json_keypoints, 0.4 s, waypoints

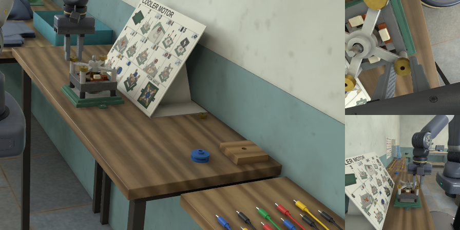R 392 291 937, 0 0 -100, -100 2 0, 24. Camera -128 -1303 1442, 45 81 -37, 89 -44 10
{"arm": {"points": [391.7, 291.5, 1057.0, 414.1, 290.8, 937.1, 369.8, 291.5, 937.0]}}

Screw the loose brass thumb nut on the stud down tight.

{"arm": {"points": [391.7, 291.9, 1056.7, 420.0, 290.6, 936.7, 363.7, 292.4, 936.6]}}
